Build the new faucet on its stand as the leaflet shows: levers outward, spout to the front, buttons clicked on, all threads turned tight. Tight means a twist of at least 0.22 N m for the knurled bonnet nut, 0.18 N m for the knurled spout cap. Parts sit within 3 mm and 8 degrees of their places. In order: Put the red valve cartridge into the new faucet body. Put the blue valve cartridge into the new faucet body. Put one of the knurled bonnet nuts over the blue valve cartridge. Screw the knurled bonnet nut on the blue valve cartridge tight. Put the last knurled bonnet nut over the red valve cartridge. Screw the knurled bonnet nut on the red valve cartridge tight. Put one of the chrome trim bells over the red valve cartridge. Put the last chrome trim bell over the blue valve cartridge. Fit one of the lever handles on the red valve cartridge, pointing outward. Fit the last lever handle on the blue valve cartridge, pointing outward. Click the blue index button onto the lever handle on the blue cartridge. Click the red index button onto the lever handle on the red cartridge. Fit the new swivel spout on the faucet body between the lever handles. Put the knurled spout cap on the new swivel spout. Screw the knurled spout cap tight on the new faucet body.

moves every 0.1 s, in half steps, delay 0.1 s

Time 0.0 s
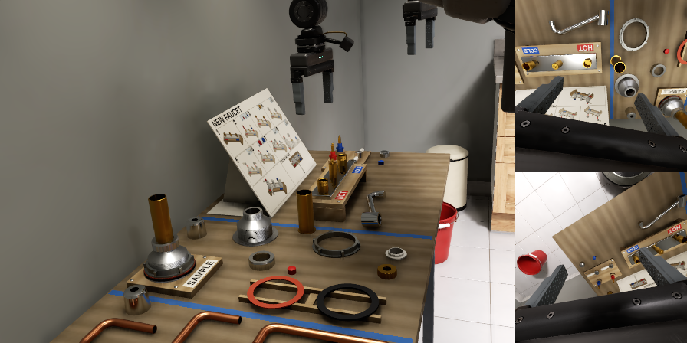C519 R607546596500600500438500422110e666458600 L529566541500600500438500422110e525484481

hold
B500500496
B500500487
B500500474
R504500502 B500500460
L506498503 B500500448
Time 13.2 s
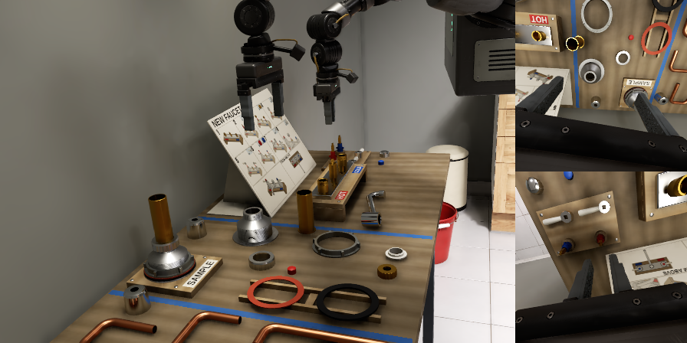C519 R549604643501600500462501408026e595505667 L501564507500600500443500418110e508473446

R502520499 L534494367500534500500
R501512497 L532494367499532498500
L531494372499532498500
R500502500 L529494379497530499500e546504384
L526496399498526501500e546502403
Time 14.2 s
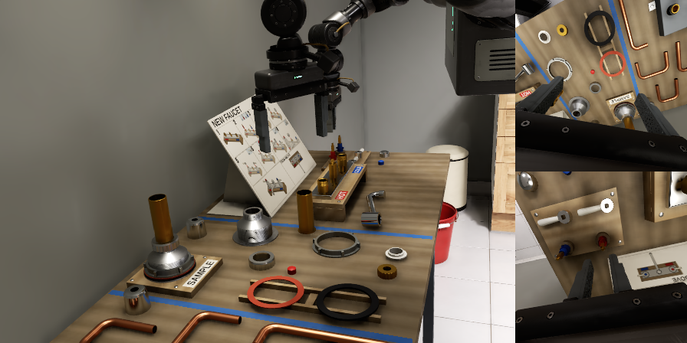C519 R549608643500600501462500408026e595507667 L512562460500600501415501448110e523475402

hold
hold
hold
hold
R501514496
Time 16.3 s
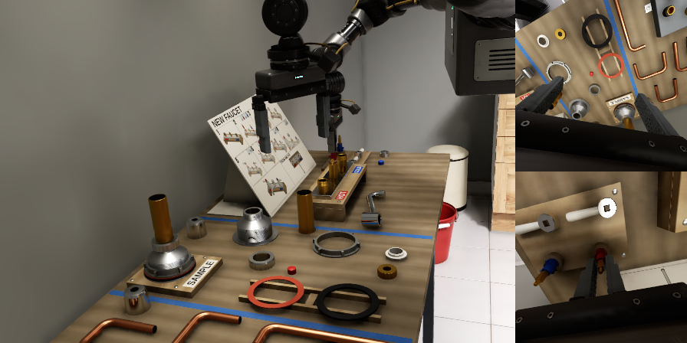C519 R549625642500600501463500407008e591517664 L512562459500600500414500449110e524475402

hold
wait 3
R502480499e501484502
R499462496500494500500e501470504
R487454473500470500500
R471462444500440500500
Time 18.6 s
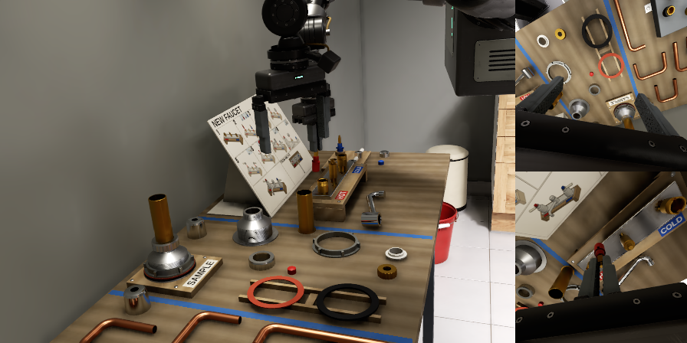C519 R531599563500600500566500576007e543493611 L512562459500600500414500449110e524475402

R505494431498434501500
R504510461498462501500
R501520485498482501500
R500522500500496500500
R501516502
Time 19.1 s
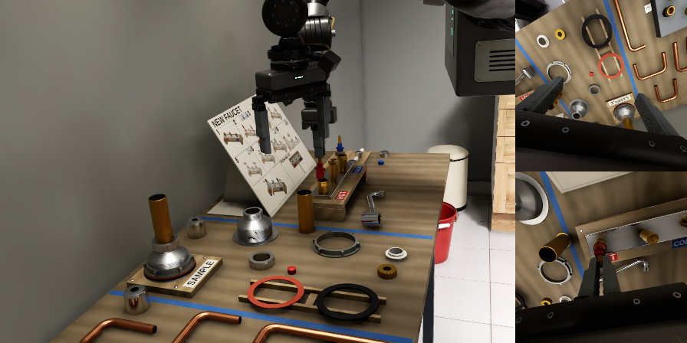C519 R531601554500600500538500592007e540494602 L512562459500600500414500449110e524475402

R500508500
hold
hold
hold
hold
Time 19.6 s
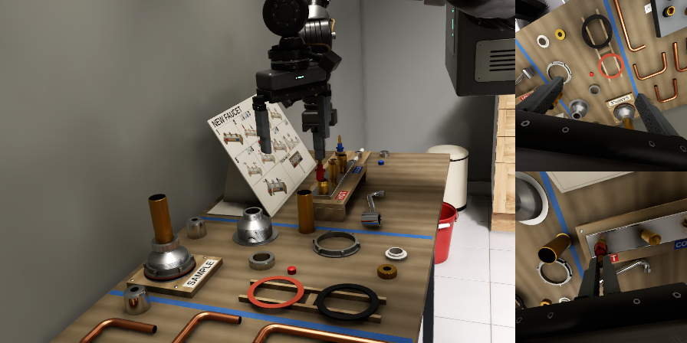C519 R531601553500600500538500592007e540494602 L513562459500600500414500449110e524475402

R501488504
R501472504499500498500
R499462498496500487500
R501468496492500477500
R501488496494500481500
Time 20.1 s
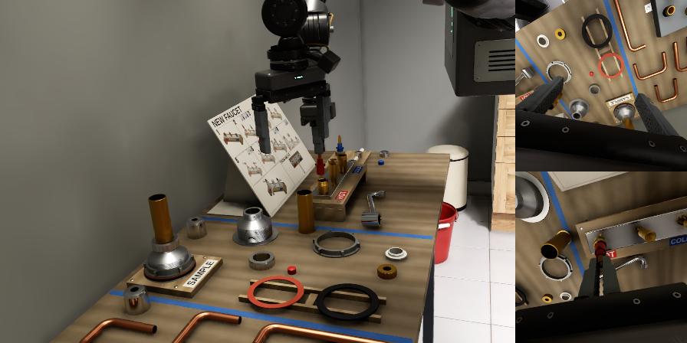C519 R531595553507600497538500592007e541491603 L512562459500600500414500449110e524475402

R503510497497500491500
R504520499
R502514499
hold
R502502499
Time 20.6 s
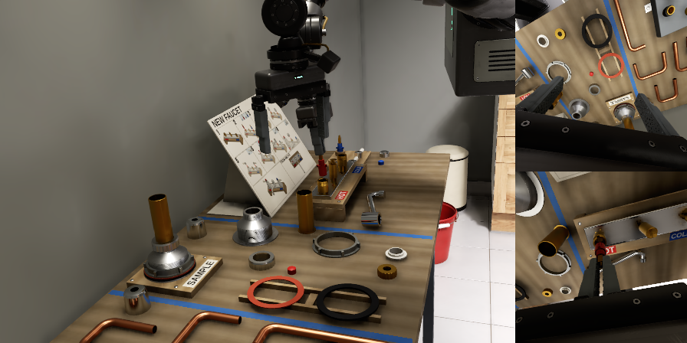C519 R531598553512599496538499592007e541493603 L512562459500600500414500449110e524475402

hold
hold
hold
R498510501
R499518503500498500500
R499524503
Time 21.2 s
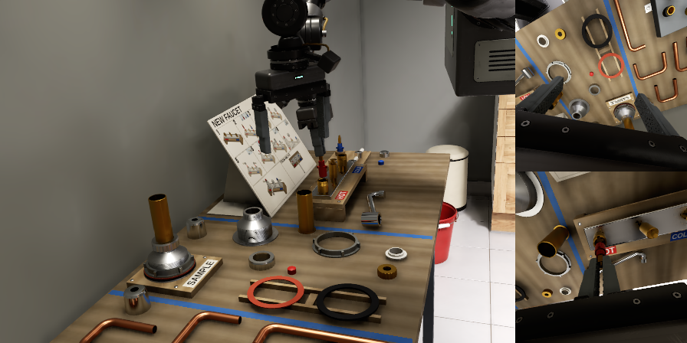C519 R531599553512599496538499593007e541495603 L512562459500600500414500449110e524475402

R498520501
R500520500e497510491
R502520499
R502526499
R503534501
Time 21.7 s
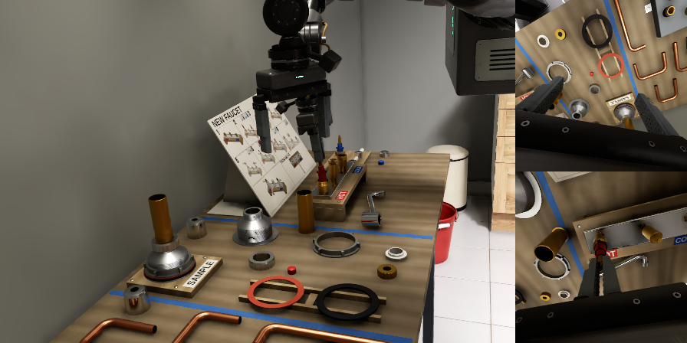C519 R531602553511599496538499593008e540496602 L513562459500600500414500449110e523475402

R503536501
R503538501
R504538501
R504540501
R506538500
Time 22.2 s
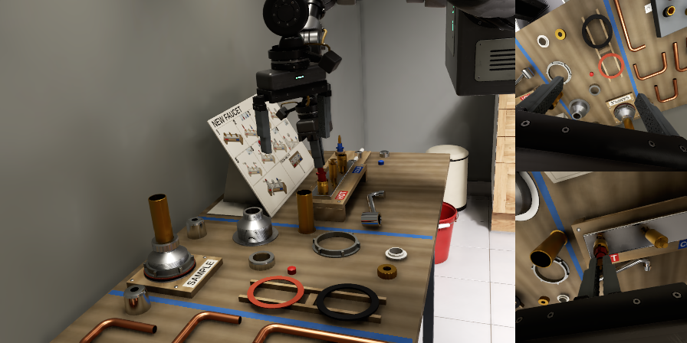C519 R531607553510599496538499593008e540500602 L513562459500600500414500449110e524475402

R504536501
hold
R501528502
hold
R501526502
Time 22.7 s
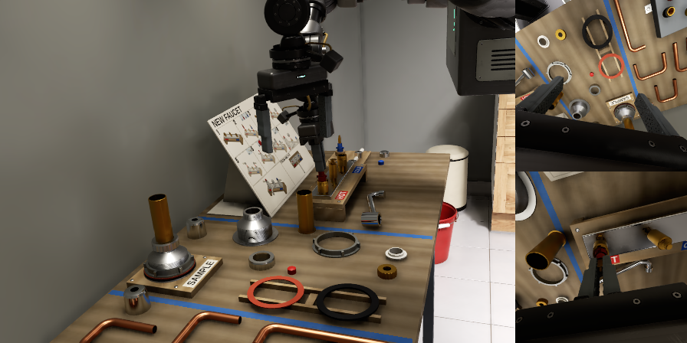C519 R531608553511599497537499593007e540501601 L513562459499600500414500449110e524475402

hold
R501520502
R501508502
R501502502
R501500502
R501500502499500498514
hold
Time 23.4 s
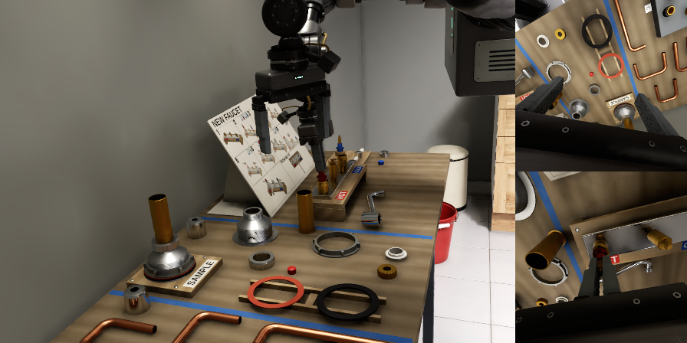C519 R531608553511599496537499593007e540501601 L512562459500600500414500449110e524475402

hold
hold
R498490501
R497472503
R500450519501500502505
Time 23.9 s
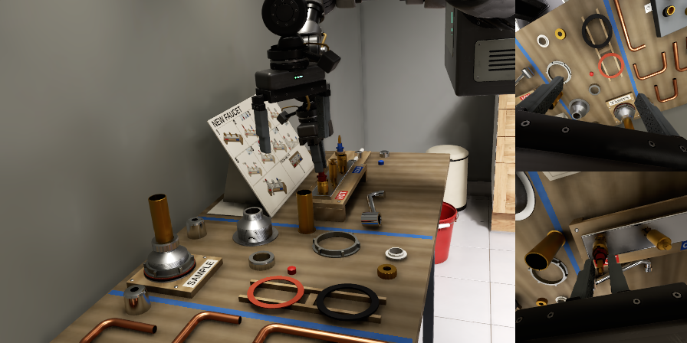C519 R531607553512599496537499593021e540500602 L512562459500600500414500449110e524475402

R505432547
R515440584e533438573
R525468614501500502500e543460598
R534498634501500504500e552484611
R536512640501500504500e561508621
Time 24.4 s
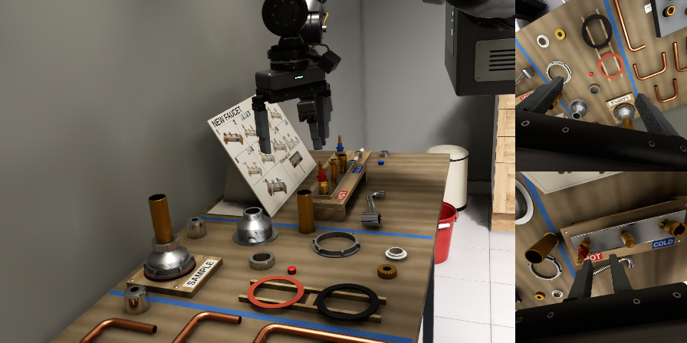C519 R534596569510599497537499593026e548489620 L512562459500600500414500449110e523475402

R536514640501500504500e573520625
R538514639501500504500e586538627
R537514637501500504500e594534618
R537514637503500503500e602538610
R536512640504500505500e609528599
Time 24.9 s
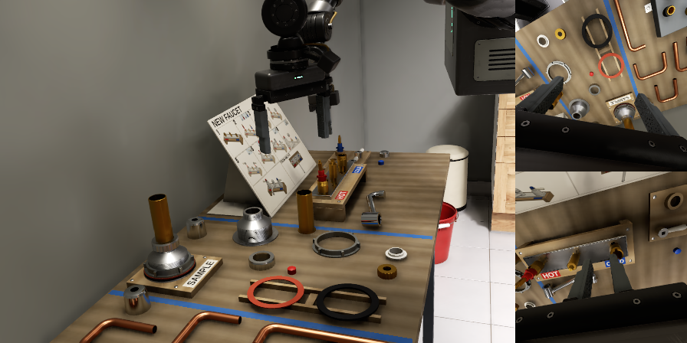C519 R542599599507600497537500593026e563495644 L512562459500600500414500449110e524475402

R537514637e611528588
R535512638502500506500e616528576
R537514637
R537512637504500505500
R534514636
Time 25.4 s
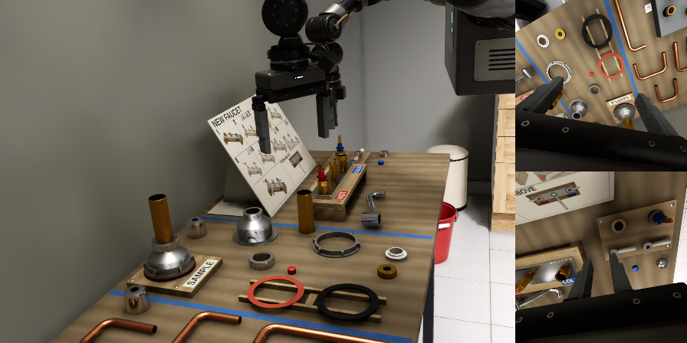C519 R551602635503600498537500593026e595502666 L512562459500600500414500449110e524475402

R531512627503500503500e587520532
R527510607501500504500e571516523
R521510577e549516513
R513514546e523506507
R505518522503498501500
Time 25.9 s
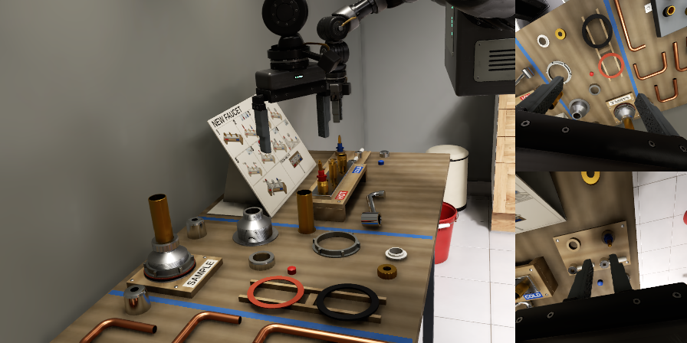C519 R558605661500600499537501593026e610506671 L513562459500600500414500449110e524475402

R501516508
R498510501
hold
hold
hold
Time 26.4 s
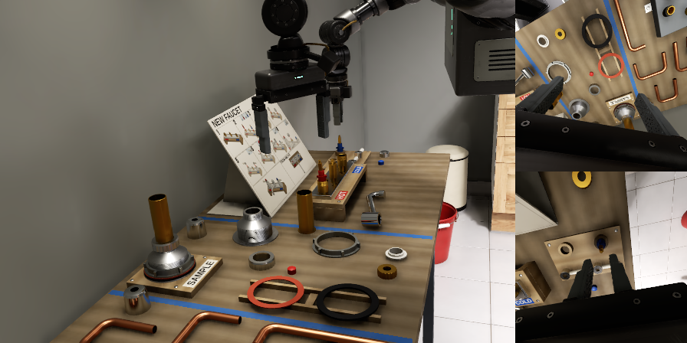C519 R558608662500600501537500593026e609506671 L512562459500600500414500449110e524475402

R502514499
R502530499
R502546499
R498550501
R500554500
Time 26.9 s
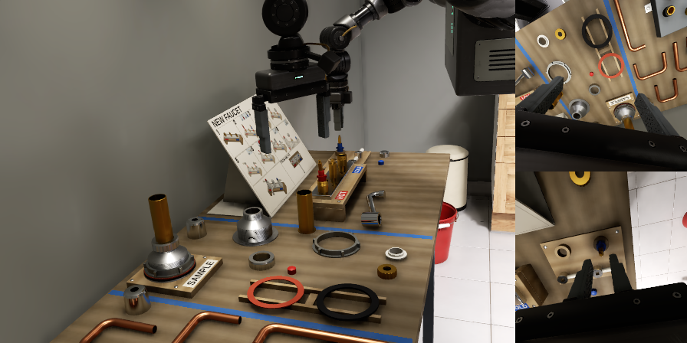C519 R558614662500600500537500593026e608509671 L512562459500600500414500449110e524475402

R501550502
R500540500
R500528500
R500518500
R500512500
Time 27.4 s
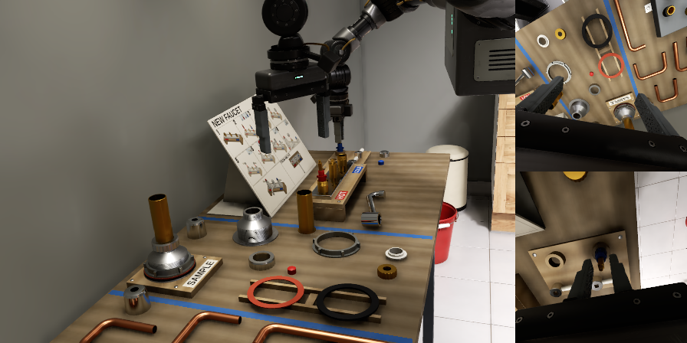C519 R558624662500600500537500593026e605515670 L512562459500600500414500449110e524475402

hold
hold
hold
R502500499500500500474
hold
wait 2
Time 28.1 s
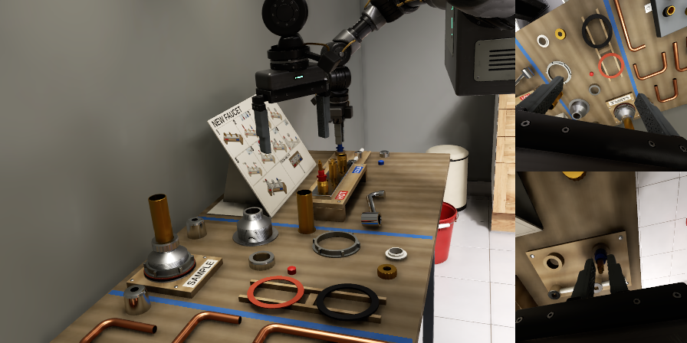C519 R558625662500600501537500593013e605515669 L512562459500600500414500449110e524475402

hold
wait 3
R500482500
R498464494
R494450464
R493450429
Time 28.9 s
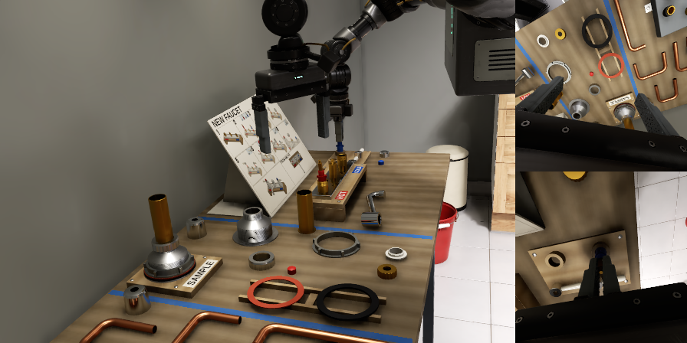C519 R558621662499600501537500593007e606513670 L512562459500600500414500449110e524475402

R489450396500502500500e475476494
R486452380e453478486
R484454375e441478482
R486456374e430482475
R488454373e422482467
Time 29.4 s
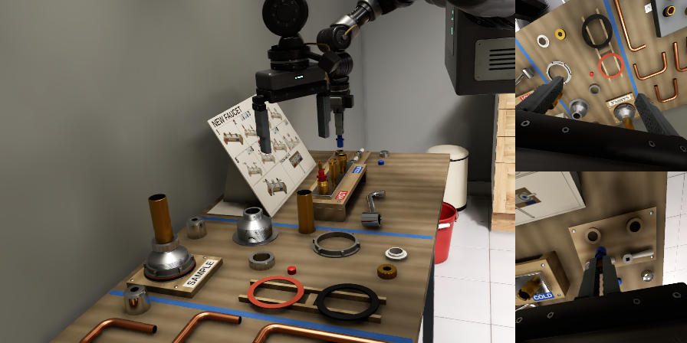C519 R555609636499600501538499593007e595508667 L512562459500600500414500449110e524475402

R488454373e414478457 Le499496503
R488458375e407478449
R486460380e407476442
R488470401
R491486421
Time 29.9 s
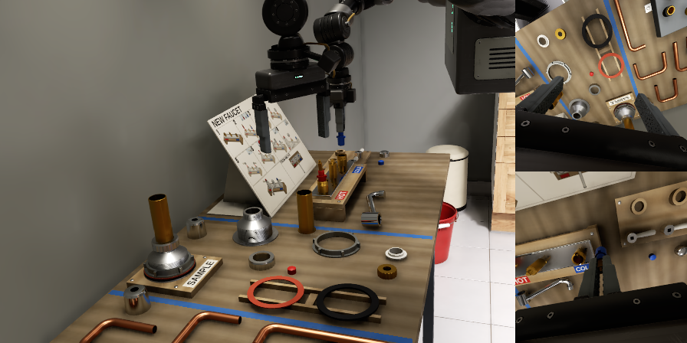C519 R552599608499600501537500593007e574503654 L512562459500600500414500449110e524475402

R496502455
R500518481498502501500
R501520497
R501514502
R501506502
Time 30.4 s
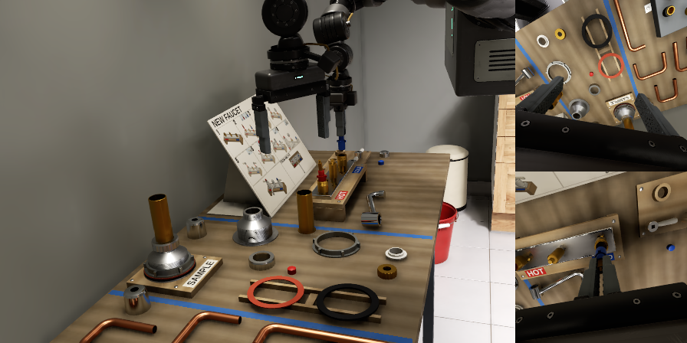C519 R551601599499600500538500592007e569505651 L512562459500600500414500449110e524475402

R500502500
hold
hold
hold
R500510500
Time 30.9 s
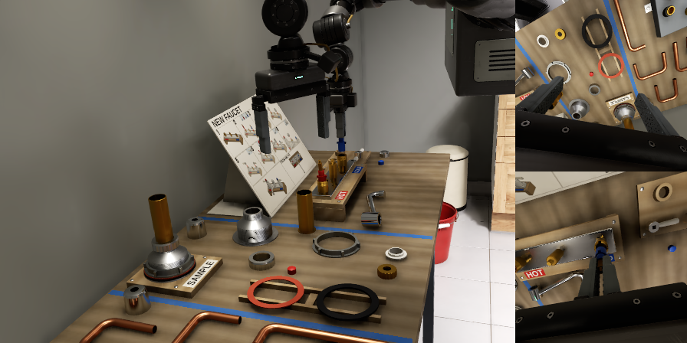C519 R551601599499600500538500592007e570505651 L512562459500600500414500449110e524475402

R498520501502498499500
R498524501
R498520501
R500520500
R500520500
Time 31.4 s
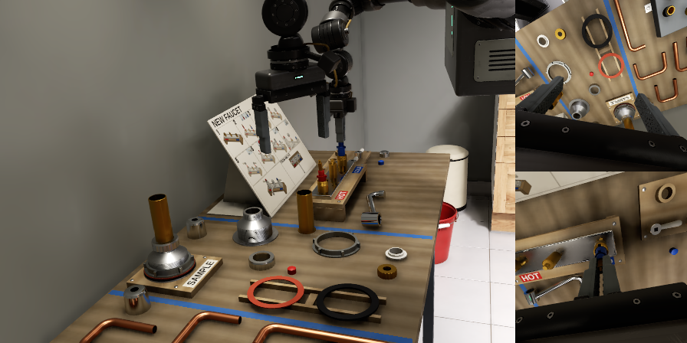C519 R551605600500600501537499593007e569508650 L512562459500600500414500449110e524475402

R500526500
R500530500
R501532502
R501532502
R501530502
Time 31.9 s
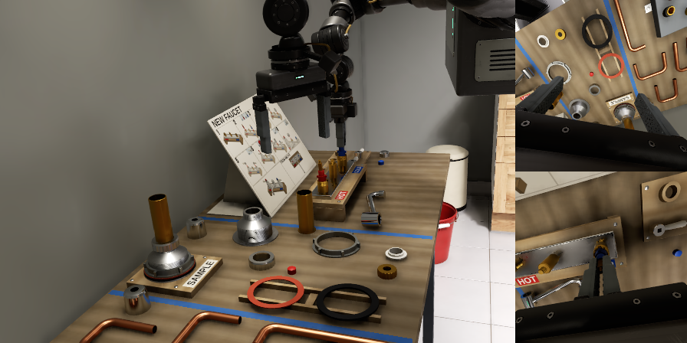C519 R551609599499600501537499593007e568511649 L513562459500600500414500449110e524475402

R501528502
R501530502
R501530502
hold
R501530502
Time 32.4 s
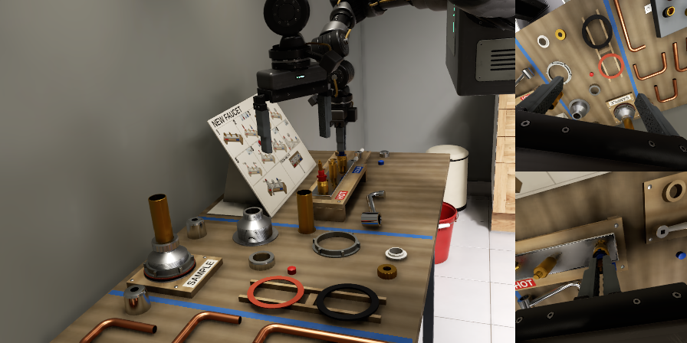C519 R551612600499600501537499593007e569514649 L513562459499600500414500449110e524475402

hold
hold
R500516500
R501504502e497494499
R500502500
R500500500499500498514
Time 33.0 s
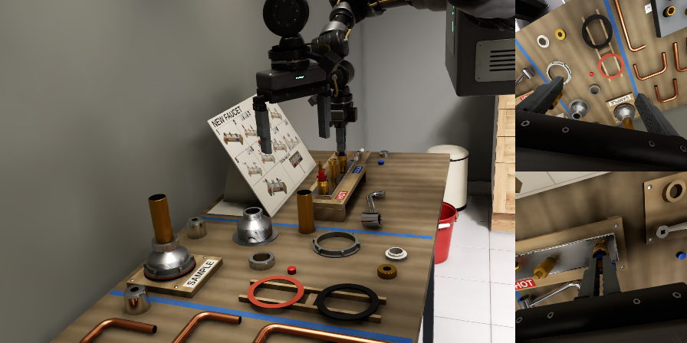C519 R551612600499600501537499593007e568513649 L513562459500600500414500449110e524475402

hold
hold
hold
R499498503
R501480502
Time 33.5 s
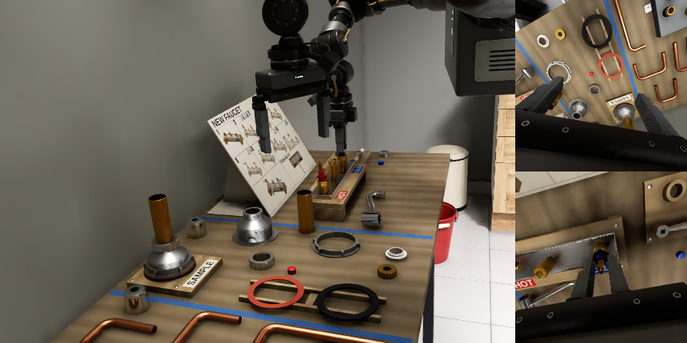C519 R551612600500600501537499593021e568513649 L512562459500600500414500449110e524475402

R501458504500500500531
R501428523
R499416549
R500442589
R500484620
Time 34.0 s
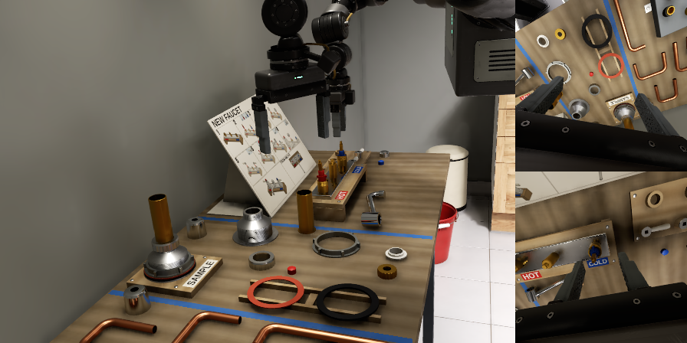C519 R551597608499600501537499593052e576502656 L512562459500600500414500449110e524475402

R498522640e596504561
R488538643
R476546638500500500500
R464550632
R448548629
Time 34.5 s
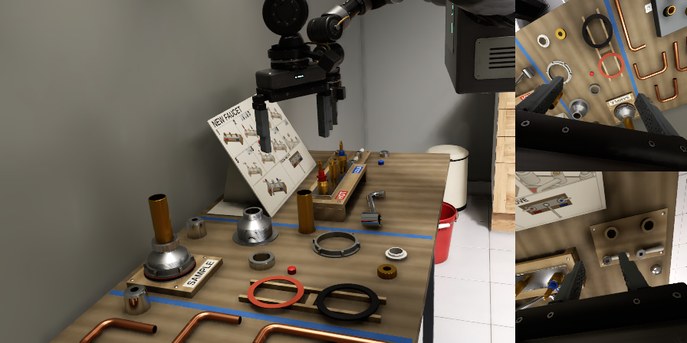C519 R547605640500600500537500593052e593506666 L513562459500600500414500449110e523475402

R436548624
R426546619
R423546610
R430548593
R445548569
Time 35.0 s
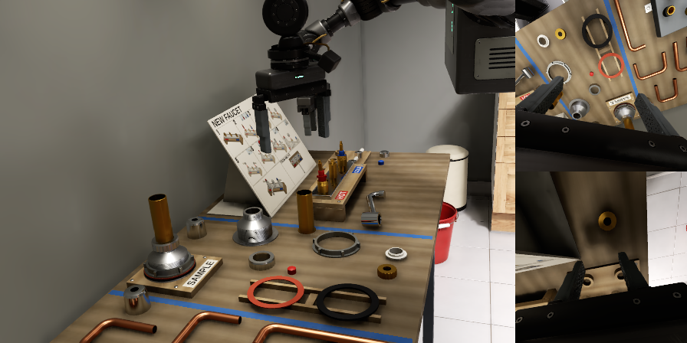C519 R531616668500600500538500593052e583513660 L512562459500600500414500449110e523474402

R466544537
R484538514
R496528499
R499518498
hold
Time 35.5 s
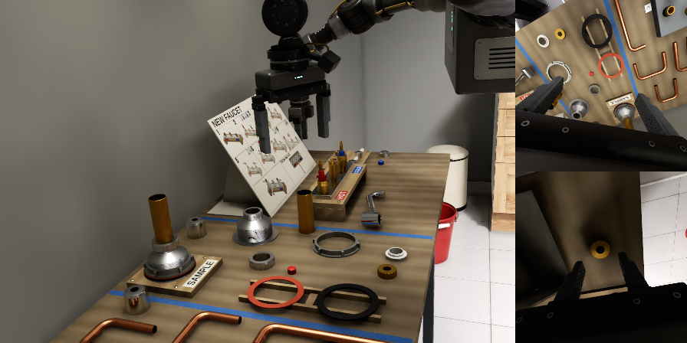C519 R527624673500600500538500593052e576521655 L512562459500600500414500449110e523474402

R497502499
hold
hold
hold
R500516500
R500532500
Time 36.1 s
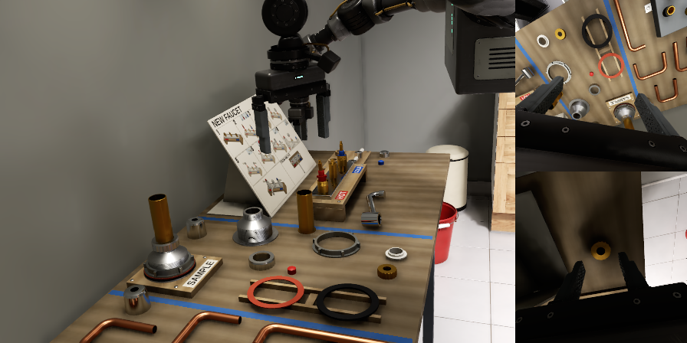C519 R527624673500600500538500593052e576521654 L512562459500600500414500449110e523474402

R500550500
R498552501
R497548499
R498534501
R500522500
